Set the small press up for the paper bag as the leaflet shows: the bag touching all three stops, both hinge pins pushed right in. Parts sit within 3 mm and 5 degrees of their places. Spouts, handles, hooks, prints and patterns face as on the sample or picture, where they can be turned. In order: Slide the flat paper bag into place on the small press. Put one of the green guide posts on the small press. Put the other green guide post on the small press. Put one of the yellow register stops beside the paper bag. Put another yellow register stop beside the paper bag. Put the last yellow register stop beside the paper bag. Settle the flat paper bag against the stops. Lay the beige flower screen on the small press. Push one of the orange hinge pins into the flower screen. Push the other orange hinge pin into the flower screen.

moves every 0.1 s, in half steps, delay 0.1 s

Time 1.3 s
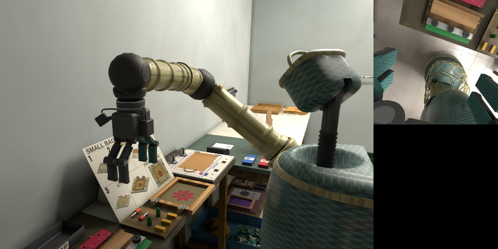C515 R466570411500600500539501592112e509533522

hold
B500500495
B500500482
B500500465
R501498504 B500500450
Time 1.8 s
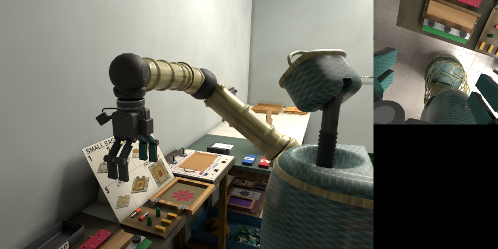C515 R465571418500600500544500590112e515533527

B500500440
R502500502 B500500435
B500500436
B500500440
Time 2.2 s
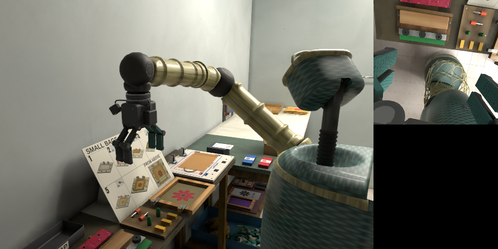C515 R467570444500600500560501580112e535534541

B500500450
R498500498 B500500466
B500500483
hold
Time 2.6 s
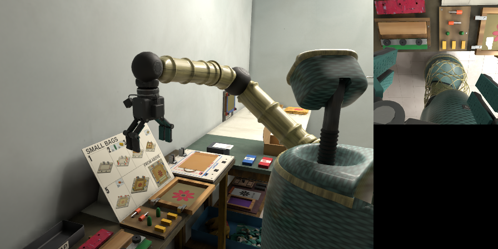C515 R470570459499600499569501573112e548534548

R499500496
hold
hold
hold
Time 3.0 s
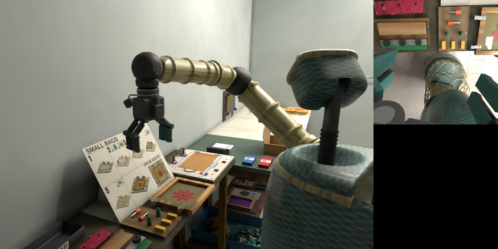C515 R469570458500600500569500573112e548534547

hold
R498500500
R494500501499500504500
R489502502501500506500
R483502504500502510500
R476502505499502514500e510492502
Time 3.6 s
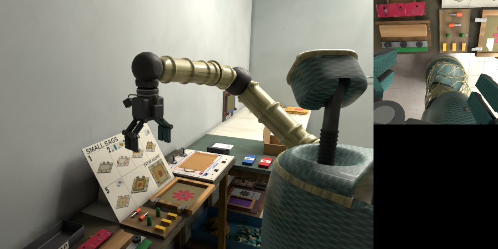C515 R468571458496600500569503573112e548534548

R472502508500502516500e514488503
R468500507500500518500e514490503
R461498508501500523500e516490503
R456496513500500527500e517490506
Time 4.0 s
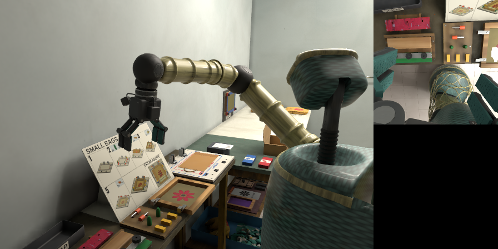C515 R461571460484599500569512572112e551531548

R454494514502500529500e519488508
R449490517501498531500e521488509
R447484519503496533500e525486508
R445478519504494538500e527486508
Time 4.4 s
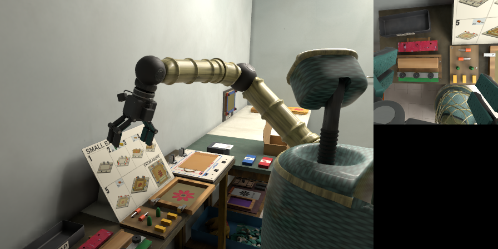C515 R450569464463593501564525573112e555529550

R445472519504492540500e528486510
R444468520505490540500e530484511
R449462519507486543500e533484509
R451456516509484543500e535484510
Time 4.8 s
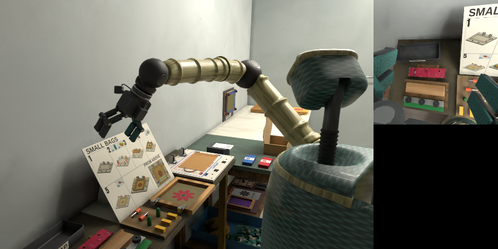C515 R438563468438578501550539578112e561526551

R456450513511480543500e535484510
R463446510513478544500e537482510
R472444504513474544500e541482511
R482442500515470544500e543482511
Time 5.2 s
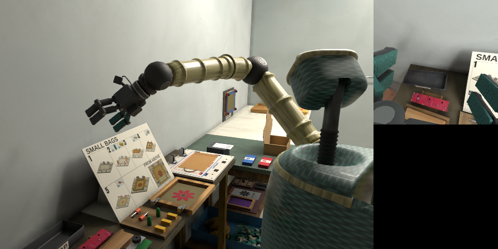C515 R429553470417555495524543587112e569522553

R491446494518468541500e541484509
R501450488520466539500e541484509
R512454484522464538500e543486509
R522458484523462536500e544488514
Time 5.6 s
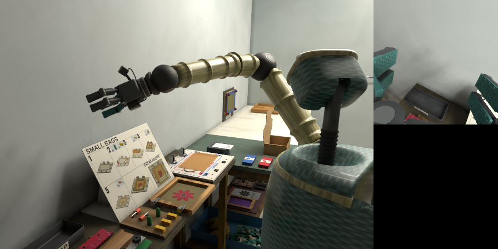C515 R427541469407530479490532594112e578518554

R531460490522460531500e545492518
R537462500520460529500e546498522
R543464511519462527500e549502527
R548468523518464522500
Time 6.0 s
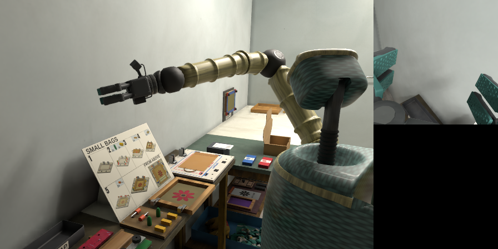C515 R434533467411514456457510590112e588517559

R553480528519464516500e550508532
R558496535522464511500e553510530
R560512542525466506500e551512528
R563526549529470500500e552512526
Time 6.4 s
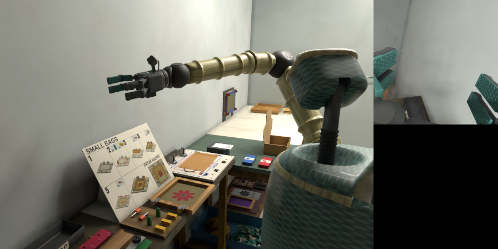C515 R447530474424513436435490575112e600519565

R566538555531472497500e552510526
R568548564533474491500e550510523
R568556572534478487500e551512521
R566564582536482483500e549514519
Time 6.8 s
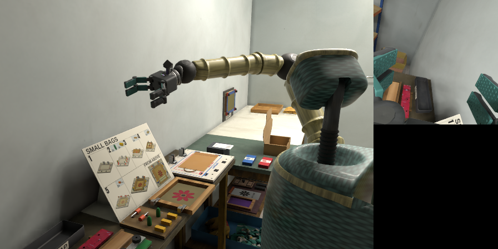C515 R461539487439532428421477557112e611522571

R566568590537486480500e547514519
R566570599538488478500e546512516
R567570603538492476500e544512514
R567566607536496475500e542514513
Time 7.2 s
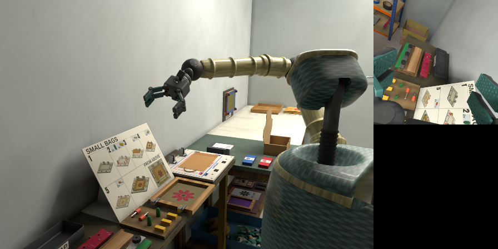C515 R476554507452558435413475542112e622526575

R566562609537500473500e540514513
R568556611535502473500e537512510
R566550609533504472500e535512510
R564546608532506474500e533512509
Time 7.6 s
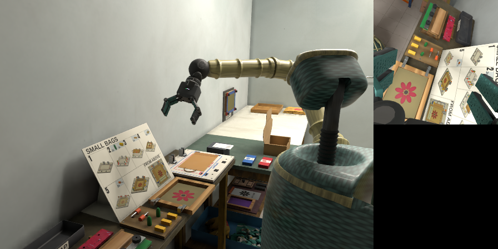C515 R492568531465581452409482537112e631530578

R561540604530508474500e529510506
R562534598528510475500e527510506
R560528591528510477500e525512506
R555522584525510479500e521510505
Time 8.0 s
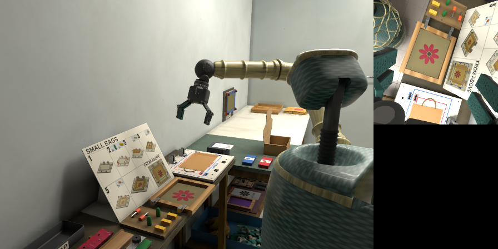C515 R506576553479594473409491540112e638533580

R551518575523510480500e520508504
R548514568520510482500e518508504
R544512559518510483500e516508503
R538508549515508487500e512506503
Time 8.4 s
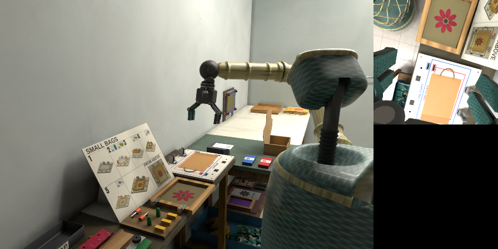C515 R518581570491599489411497546112e643536582

R532504540513508488500e510504502
R526504532510506490500e508504502
R518504522508504493500e504504501
R511502515505504495500e502502498
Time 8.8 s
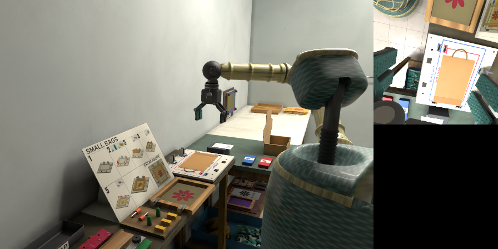C515 R525582579499600498414500551112e645537582

R507500508e500500498
R502498502502500498500e500498500
hold
R498500498
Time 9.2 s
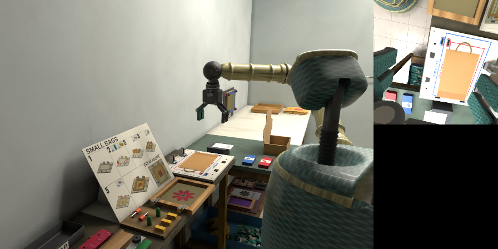C515 R526582580500600500414500551112e646537582

hold
R496504499500500500460
R487520501500500500460
R477540503500500500460
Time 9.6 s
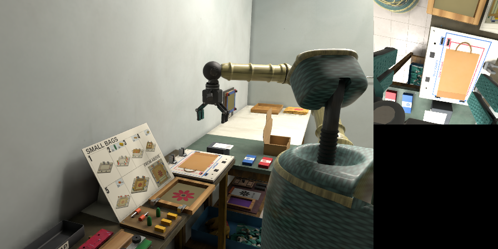C515 R525583580500600500414500551108e645537583

R462564504500500500460
R454580506500500500474e457518517
R449588509e451522520
R448592511e449524519
